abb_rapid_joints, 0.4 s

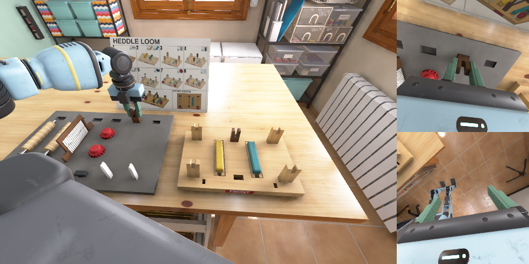R joints 15 114 25 122 -58 94 -141, 326 -378 270, 0 0 -100, 0 -100 0, 110. L joints 116 62 -106 79 95 -82 37, 519 476 57, 0 0 -100, 35 -94 0, 27. Torso joints 471. Base. Head 24 45. Camera 144 33 473, 65 29 -71, 40 -91 0
T_ROB_R: MoveAbsJ [15.4,114.4,25.0,121.7,-57.7,94.4,-141.1], vmax, fine, tool0;
T_ROB_R: g_MoveTo 110.0;
T_ROB_L: MoveAbsJ [115.5,62.2,-105.9,79.4,95.2,-81.8,36.9], vmax, fine, tool0;
T_ROB_L: g_MoveTo 27.4;
Set_torso [471.1];
Set_base [0.0,0.0,0.0];
Set_head [23.9,44.9];

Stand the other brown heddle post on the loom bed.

T_ROB_R: MoveAbsJ [15.5,114.3,24.9,121.7,-57.8,94.4,-141.1], vmax, fine, tool0;
T_ROB_L: MoveAbsJ [117.7,62.4,-104.6,80.0,95.5,-85.1,37.3], vmax, fine, tool0;
T_ROB_L: g_MoveTo 0.1;
Set_base [-0.1,0.1,0.0];
